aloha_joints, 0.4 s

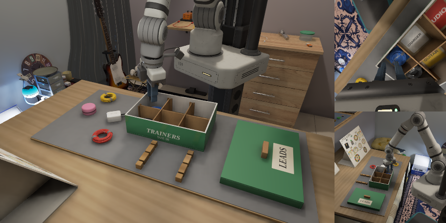R joints -20 29 124 -12 32 -133, 455 117 79, -4 -13 -99, 29 95 -14, 24. Torso joints 484. Camera 858 672 456, -54 -64 -54, -76 65 -1
[-0.346, 0.505, 2.162, -0.204, 0.566, -2.325, 0.22, 0.484]

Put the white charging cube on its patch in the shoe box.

[-0.191, 0.527, 1.960, -0.056, 0.687, -2.465, 0.44, 0.484]
